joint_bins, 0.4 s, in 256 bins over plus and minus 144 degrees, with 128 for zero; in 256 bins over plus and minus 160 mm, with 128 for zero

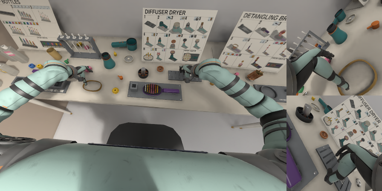R joints 35 55 -37 116 60 -79 60, 488 -209 65, 0 -1 -100, 95 30 0, 29, tips 13 11 91, 13 68 92, 5 37 63. L joints 12 72 -19 114 63 -64 56, 454 380 56, -2 0 -100, -100 2 2, 81, tips 13 10 103, 18 -89 104, 3 -89 105. Torso joints 239. Base. Camera 125 5 561, 41 3 -91, 7 -100 -1

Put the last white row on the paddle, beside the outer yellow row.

128 134 128 124 139 140 104 81 128 130 128 128 128 128 127 128 128 128 128 128 128 128 128 128 255 128 128 128 128 128 128 128 128 128 128 128 128 128
